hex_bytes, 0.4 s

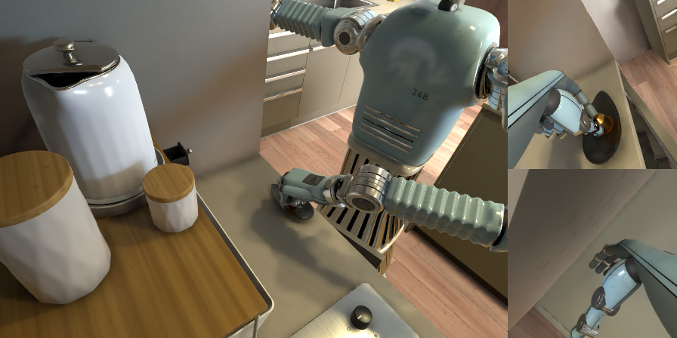R -92 245 764, 0 100 0, -72 0 -69, 108, tips 16 23 126, 25 155 127, 7 155 127, -11 156 122, -28 156 103. L 130 572 518, 5 100 6, 75 1 -66, 0, tips 16 -73 126, 17 -107 127, 7 -69 68, -10 -65 57, -22 -63 51. Camera 602, 3 67 74, 100 -5 0

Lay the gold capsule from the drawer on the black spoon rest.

8008008008008008000008008008008008008008008008008008008008008008007FA808806800800800F548008898387F276480F800800800800800800800800800
